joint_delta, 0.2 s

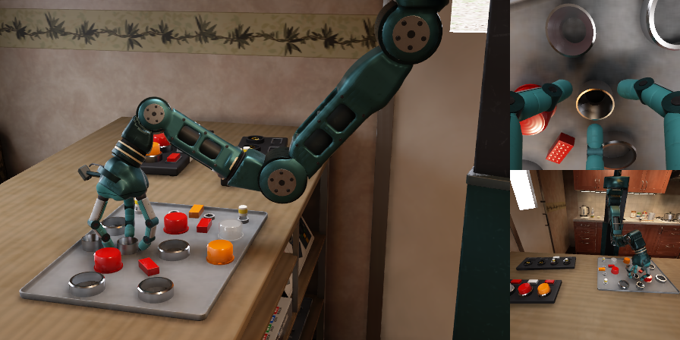R joints -24 32 90 23 -89 149, 528 244 870, 0 0 -100, -48 -88 0, 55, tips 0 -35 152, 30 17 153, -32 19 152. Torso joints 626. Base. Camera -273 1183 1405, 46 -83 -31, -88 -48 -1

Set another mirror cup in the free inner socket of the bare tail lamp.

R500499499500502499491t500505500i495497500m504498500 B500500500
